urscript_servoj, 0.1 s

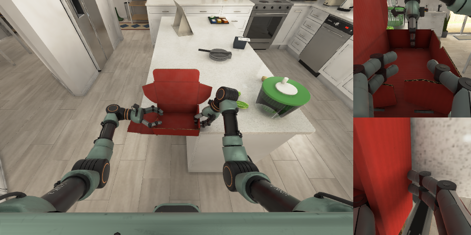R joints 27 -3 86 20 -110 101, 550 -133 29, 1 36 -93, -4 -93 -36, 6, tips 0 -23 144, 12 0 146, -12 0 146. L joints 29 9 57 90 -96 -8, 557 90 82, -2 -99 -13, -100 3 -7, 45, tips 0 32 145, 12 -31 146, -12 -29 146. Torso joints 790. Base. Head 0 52. Camera 128 0 631, 62 0 -79, 0 -100 0
servoj([0.4739, -0.0549, 1.4938, 0.3406, -1.9263, 1.7586]) # right
rq_move(243) # right
set_thumb([0.000, -0.023, 0.144]) # right
set_index([0.012, 0.000, 0.146]) # right
set_middle([-0.012, 0.000, 0.146]) # right
servoj([0.5043, 0.1643, 0.9991, 1.5750, -1.6729, -0.1428]) # left
rq_move(164) # left
set_thumb([0.000, 0.032, 0.145]) # left
set_index([0.012, -0.031, 0.146]) # left
set_middle([-0.012, -0.029, 0.146]) # left
set_torso([0.790])
set_base([0.000, 0.000, 0.0000])
set_head([-0.0014, 0.9059])

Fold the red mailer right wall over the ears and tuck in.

servoj([0.4651, -0.0158, 1.4996, 0.4410, -1.9075, 1.7734]) # right
rq_move(255) # right
set_thumb([0.000, -0.001, 0.135]) # right
set_index([0.012, -0.022, 0.132]) # right
set_middle([-0.012, -0.022, 0.132]) # right
servoj([0.5053, 0.1632, 0.9797, 1.5775, -1.6728, -0.1560]) # left
rq_move(160) # left
set_thumb([0.000, 0.032, 0.146]) # left
set_middle([-0.012, -0.031, 0.147]) # left
set_base([0.000, 0.000, -0.0003])
